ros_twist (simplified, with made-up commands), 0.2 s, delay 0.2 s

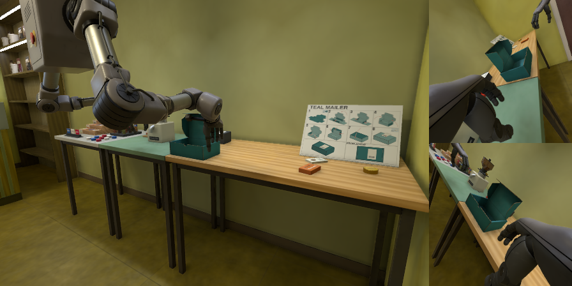R 410 -309 907, 16 14 -98, 73 65 21, 70, tips 15 4 125, 24 89 126, 5 89 125, -15 90 122, -37 89 109. L 410 312 907, 16 -14 -98, -73 65 -21, 48, tips 15 -16 124, 23 -79 125, 5 -78 125, -14 -79 122, -35 -79 109. Base. Camera -223 -971 1110, 69 69 -21, 70 -71 -2

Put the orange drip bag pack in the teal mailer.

right_twist: {linear: {x: 0.000, y: 0.000, z: 0.000}, angular: {x: 0.00, y: 0.00, z: 0.00}}
right_gripper: {position: 0.071}
right_thumb: {thumb_x: 0.000, thumb_y: 0.000, thumb_z: 0.000}
right_index: {index_x: 0.000, index_y: 0.000, index_z: 0.000}
right_middle: {middle_x: 0.000, middle_y: 0.000, middle_z: 0.000}
right_ring: {ring_x: 0.000, ring_y: 0.000, ring_z: 0.000}
right_little: {little_x: 0.000, little_y: 0.000, little_z: 0.000}
left_twist: {linear: {x: 0.000, y: 0.000, z: 0.000}, angular: {x: 0.00, y: 0.00, z: 0.00}}
left_gripper: {position: 0.048}
left_thumb: {thumb_x: 0.000, thumb_y: 0.000, thumb_z: 0.000}
left_index: {index_x: 0.000, index_y: 0.000, index_z: 0.000}
left_middle: {middle_x: 0.000, middle_y: 0.000, middle_z: 0.000}
left_ring: {ring_x: 0.000, ring_y: 0.000, ring_z: 0.000}
left_little: {little_x: 0.000, little_y: 0.000, little_z: 0.000}
cmd_vel: {linear: {x: 0.011, y: -0.242}, angular: {z: 0.37}}
